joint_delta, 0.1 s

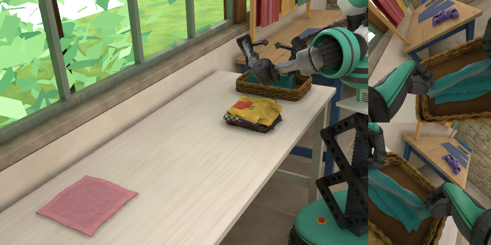R joints 100 10 -103 98 60 -99 137, 489 25 98, 10 9 -99, 69 -72 0, 0, tips 16 46 122, 22 57 126, 4 55 125, -12 49 121, -28 52 109. L joints 68 30 -46 67 77 -71 -24, 634 138 107, -9 -10 -99, -66 75 -1, 0, tips 17 -49 120, 22 -55 125, 3 -56 125, -13 -51 122, -27 -52 109. Torso joints 238. Base. Camera -1084 1428 880, 80 -39 -45, -47 -88 -7

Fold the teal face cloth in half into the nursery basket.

R506496506511499504484500t502521489i498482492m501492497r500500500l500500500 L485533510543502495523500t502484492i499514494m501508496r500500500l500500500 B500500500
